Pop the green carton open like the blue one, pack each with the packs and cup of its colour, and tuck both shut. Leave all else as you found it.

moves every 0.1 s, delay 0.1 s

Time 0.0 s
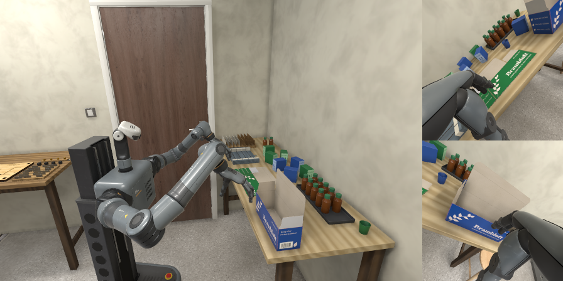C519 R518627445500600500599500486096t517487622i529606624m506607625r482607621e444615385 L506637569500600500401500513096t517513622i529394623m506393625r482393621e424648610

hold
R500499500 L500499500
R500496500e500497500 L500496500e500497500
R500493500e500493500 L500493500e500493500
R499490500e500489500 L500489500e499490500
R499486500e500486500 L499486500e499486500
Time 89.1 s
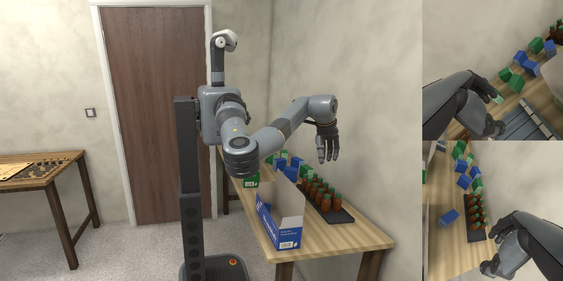C519 R600586436500598481565515574046t516516624i526578625m506578625r485578621e512556380 L550597633500600500400500496046t517485623i526422625m506423624r485422621e448577599

R486514458505518499500e451500508
R484512459504518498500e456516515
R482511459504518498500
R481511460505518499500
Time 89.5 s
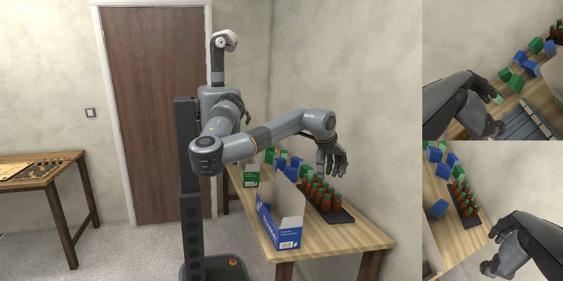C519 R594592418499599489583507555046t516516624i526578625m506578625r485578621e490558384 L550597633500600500400500496046t517485623i526422625m506423624r485422621e448577599

R479509460505518499500e466518523
R479507463505517499500e472525526
R482505470504514499500e480521523
R487504479503510500500
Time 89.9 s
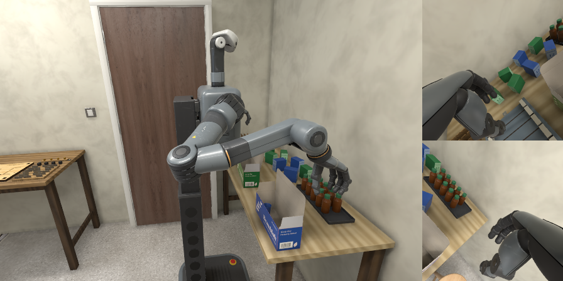C519 R584595401500600497595501531046t516516624i526578625m506578625r485578621e475568395 L550597633500600500400500496046t517485623i526422625m506423624r485422621e448577599

R494502489501505500500
hold
hold
hold
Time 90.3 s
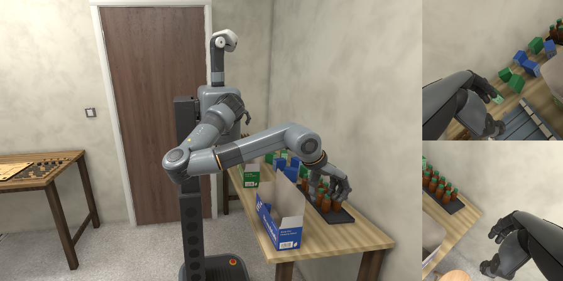C519 R581596395500600500598500522046t516516624i526578625m506578625r485578621e472571399 L550597633500600500400500496046t517485623i526422625m506423624r485422621e448577599

hold
hold
B500500496
R500500500 B500500487
B500500475
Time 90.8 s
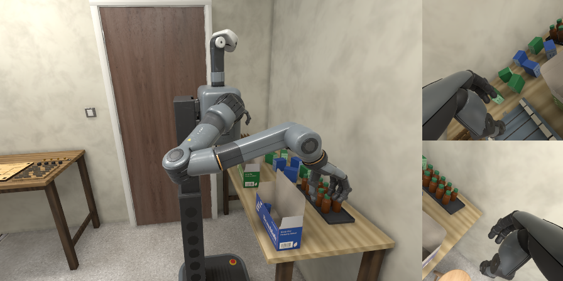C519 R581596395500600500598500522046t516516624i526578625m506578625r485578621e472570399 L550597633500600500400500496046t517485623i526422625m506423624r485422621e448577599

R499500499 B500500462
L501500499 B500500452
B500500443
R499500500500501500500 B500500437
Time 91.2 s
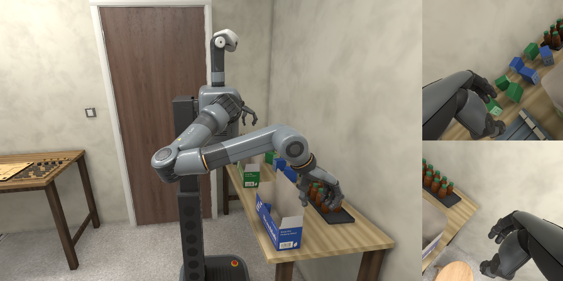C519 R569596386500600500599500511046t516516624i526578625m506578625r485578621e461570402 L563597626500600500400500506046t517485623i526422625m506423624r485422621e458577603

B500500431
R500500500 L501500500 B500500426
B500500422
R500500499 B500500421
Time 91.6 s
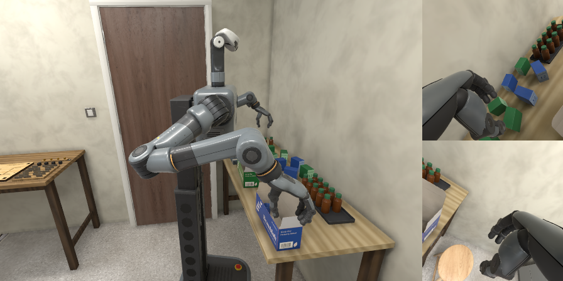C519 R543596373500600500600500490046t516516624i526578625m506578625r485578621e440570411 L586597609500600500404500526046t517485623i526422625m506423624r485422621e479577607

B500500422
B500500425
B500500429
B500500435
